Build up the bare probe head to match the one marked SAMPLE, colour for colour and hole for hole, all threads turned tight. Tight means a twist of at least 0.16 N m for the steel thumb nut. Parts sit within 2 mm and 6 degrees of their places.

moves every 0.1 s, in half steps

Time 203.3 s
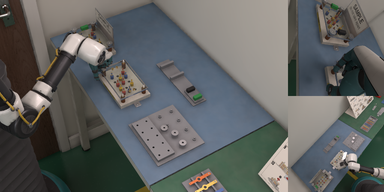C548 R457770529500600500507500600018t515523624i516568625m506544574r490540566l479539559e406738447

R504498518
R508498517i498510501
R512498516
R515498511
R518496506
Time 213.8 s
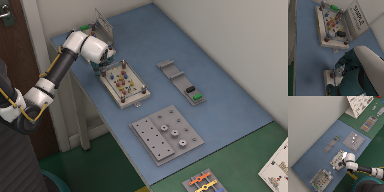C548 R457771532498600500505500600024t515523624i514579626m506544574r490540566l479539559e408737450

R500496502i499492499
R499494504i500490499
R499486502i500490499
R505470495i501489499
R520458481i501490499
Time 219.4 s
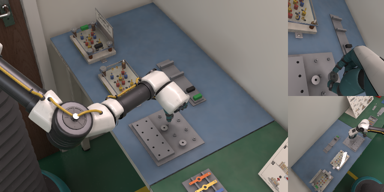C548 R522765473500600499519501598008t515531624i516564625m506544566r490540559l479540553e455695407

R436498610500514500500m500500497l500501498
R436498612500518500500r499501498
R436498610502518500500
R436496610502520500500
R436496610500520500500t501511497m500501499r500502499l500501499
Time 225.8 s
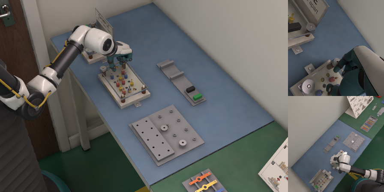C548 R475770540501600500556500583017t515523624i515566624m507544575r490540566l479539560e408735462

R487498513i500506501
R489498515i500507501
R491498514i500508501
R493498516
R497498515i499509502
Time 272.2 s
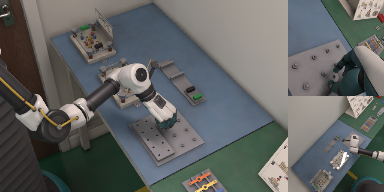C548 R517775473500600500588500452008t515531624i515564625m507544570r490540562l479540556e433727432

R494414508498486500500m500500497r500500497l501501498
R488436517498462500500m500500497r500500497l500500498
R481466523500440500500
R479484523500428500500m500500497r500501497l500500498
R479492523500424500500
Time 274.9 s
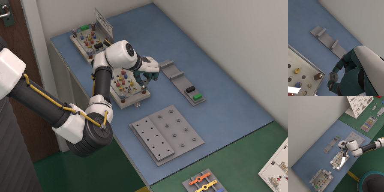C548 R501762511500600500579500561008t515531624i516564625m507545563r490543556l478542551e465716417

B491493521
hold
hold
hold
hold
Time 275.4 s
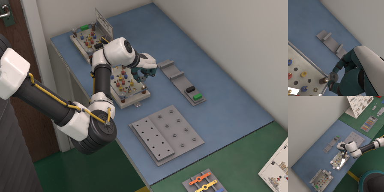C548 R498762515500600500576500565008t515531624i516564625m507545563r490543556l478542551e467716418

hold
hold
hold
hold
Rt502511497
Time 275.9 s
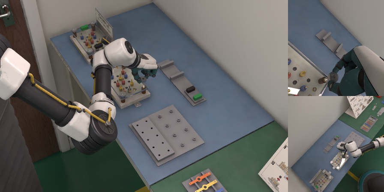C548 R499763514500600500576500565008t515531624i516564625m507545563r490543556l478542551e467716418

hold
hold
R500506500
R500514500
R500518502
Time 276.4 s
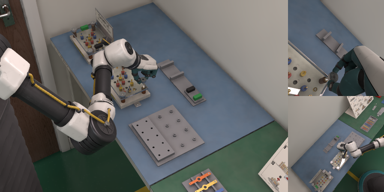C548 R499764515500600500576500565008t516531624i516564625m507545563r490543556l478542551e466717418

R500516502
hold
R500502500
hold
hold
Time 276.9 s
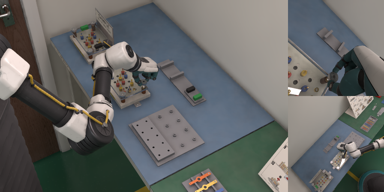C548 R499767515500600500576500565008t516531624i516564625m507545563r490543556l478542551e465718419

hold
R496498501
R496502499
R496506499
R498510500
R498510500
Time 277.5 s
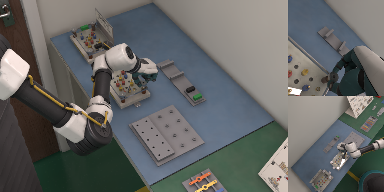C548 R499768515500600500576500565008t516531624i516564625m507545563r490543556l478542551e464719419

R498508500
R498506500
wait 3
Rt501505499i501495499
Rt500499500i500499500
Rt500498500i500502500
Rt500496500i500504500
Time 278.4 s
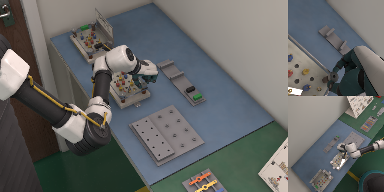C548 R499770515500600500576500565010t516530624i516565625m507545563r490543556l478542551e462720419

Rt500496500i500504500
hold
Rt500496500m500499505r500498504l501498503
Rm500498507r500499503l500499503
R498498499m500499508r500498507l500499504
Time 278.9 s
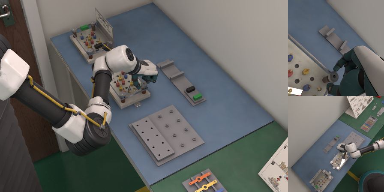C548 R499770515500600500576500565017t515525624i516569625m507544567r490542558l478541553e462720419

R493498496i499501500m499500506r500499504l500499502
R490498492m499500505l501497504
R488498491t500499500m500500502r500500502l501498503
R489498490m500500502r500500502l501499503
R488498491i500498500r500500502
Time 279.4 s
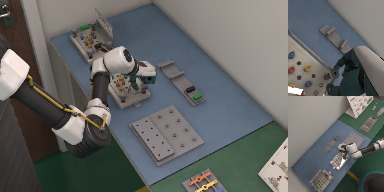C548 R497770513500600500576500565020t515524624i515574626m506543573r490541563l479538558e462720417

R488498491r500500502
R491498490i501493499l500501501
R497500486i501490499r500499501
R501500485499500502500i501488498
R500500484i501486498
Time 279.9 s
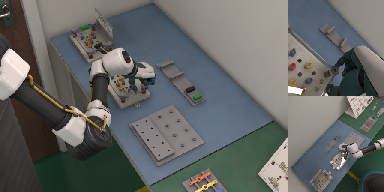C548 R497770512501600500576499565023t515523624i515579626m506543574r490540566l479539559e464719415

R496500482i501484498
R492500481i502483498
R488498484i502482497
R485496489i503482497
R482496494
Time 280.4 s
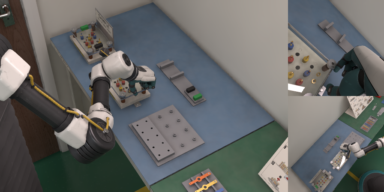C548 R497770508500600500576500565017t515523624i515568625m506543574r490540566l479539559e465716411

R485496497
R488500501i499506501
R489498505i499510502
R487498507i499510502
R487496507i499507501
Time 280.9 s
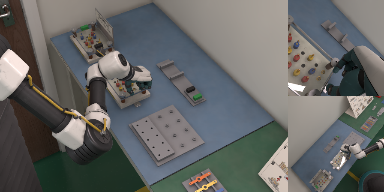C548 R494770507500600500576501565016t515523624i516564624m506544574r490540566l479539559e464718411

R488496511i499507501
R489498515i499507501
R492498518i500507501
R494498518i500508501
R496498517i500509502
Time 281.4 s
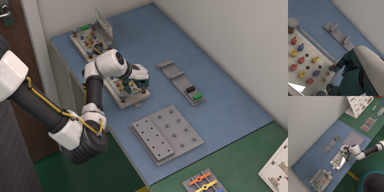C548 R491770510499600500576500565017t515523624i516567624m506544574r490540566l479539559e461721413

R502498516i499509502
R505500513i499509501
R509500512
R512500509i498511501
R516498507500500498500
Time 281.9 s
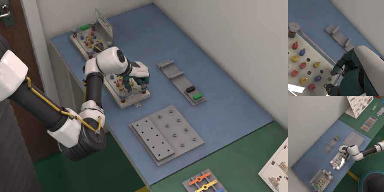C548 R492770513499600500575500566017t515523624i516568625m506544574r490540566l479539559e460722417

R517498502
R518498496i497509501
R516498490
R513498487i497503500
R509498488i498497499
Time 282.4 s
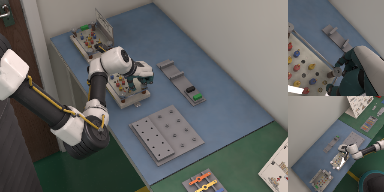C548 R495770513500600500575500566024t515523624i514581627m506544574r490540566l479539559e462720416

R507498486i499494499
R505498486i500492499
R503496487i500490499
R499496486i501488499
R494498485i501487498
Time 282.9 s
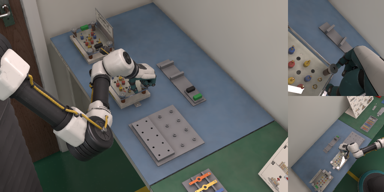C548 R497770510500600500575500566023t515523624i513579626m506543574r490540566l479539559e465718413

R492498485i502486498
R489496488i502485498
R486496491i502486498
R483496496i502488498
R484496500
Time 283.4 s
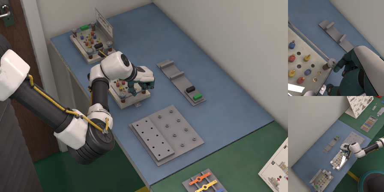C548 R496770507500600500576500565017t515523624i515567624m506543574r490540566l479539559e465716411

R484498504i501497500
R487498505i500505501
R489498507i499507502
R490496509i499507501
R488498511i499506501
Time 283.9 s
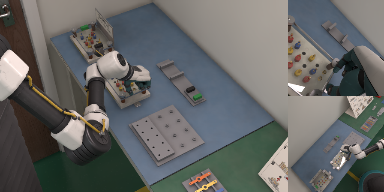C548 R493770508500600500576500565016t515523624i515565624m506544574r490540566l479539559e463718411

R489498515i500507501
R493498516
R496498517i500507501
R498498517i499508501
R504498516i499509501
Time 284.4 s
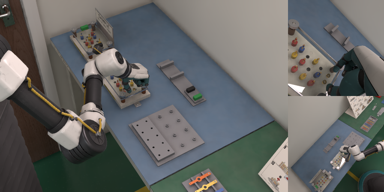C548 R491770510500600500576500565017t515523624i516567625m506544574r490540566l479539559e460722414

R507498513
R511498512i498510502
R514498507i498511502
R517498504i497512502
R518500498
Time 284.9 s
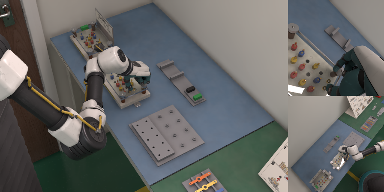C548 R493770514499600501575500566018t515523624i516569626m506544574r490540566l479539559e460722417

R517500494
R516500488
R511498487i497500499
R509496486i498496499
R505496486i499494499
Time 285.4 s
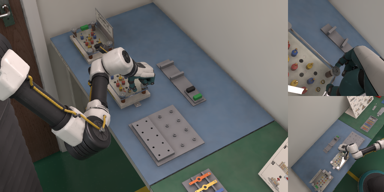C548 R496770512500600500575500566024t515523624i513581626m506544574r490540566l479539559e463720416

R503496487i500491499
R499496486i501490498
R496498484i501488498
R494498485i502487498
R491496488i502486498
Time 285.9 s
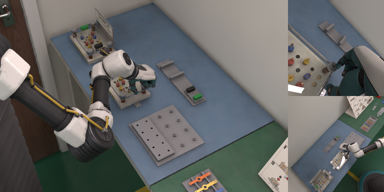C548 R497770509500600500576500565023t515523624i513578625m506543574r490540566l479539559e465717412

R486496491i502486498
R484496493i502487499
R483496498i502489499
R484496502i501494500
R484498504i500501500
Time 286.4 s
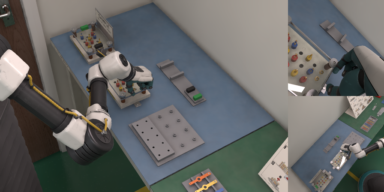C548 R494770507500600500576500565015t515523624i516562624m506543574r490540566l479539559e465717410

R487498507i499506501
R490498509i499507501
R490498511
R491498512i500506501
R493498514i500506501
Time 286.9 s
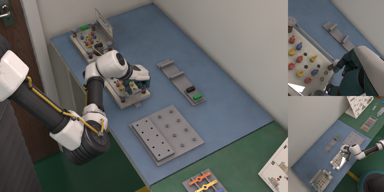C548 R492770509500600500576500565016t515523624i515566624m506544574r490540566l479539559e462720412

R493498516i500507501
R495498515i499508501
R502498516
R505498513i499508501
R509498512i499510501
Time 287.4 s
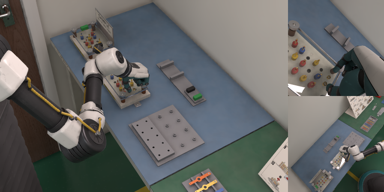C548 R491770511500600500576500566016t515523624i516566624m506544574r490540566l479539559e460722415

R512498509i499511502
R516498507i498512502
R517498502i498512502
R518498496i497511501
R516500490
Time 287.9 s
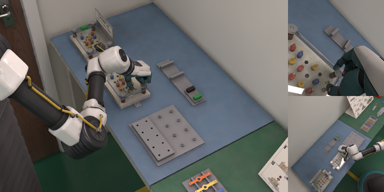C548 R494770514500600501575500566021t515523624i516575627m506544574r490540566l479539559e461721417

R515500486i497504499
R509498486i498498499
R507496486i499495499
R503496487i500492500
R502496489i500490500
